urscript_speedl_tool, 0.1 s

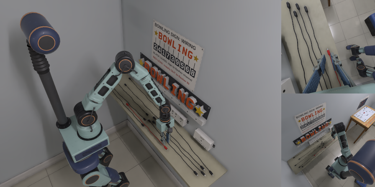R 168 1134 768, 9 98 -16, -86 0 -51, 22. Base. Camera 1205, 0 68 73, 100 -1 0

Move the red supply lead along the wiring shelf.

speedl(in_tool([-0.012, 0.003, 0.020, 0.00, 0.00, 0.00]), a=5)
rq_move(214)
set_base([0.000, 0.000, 0.00])
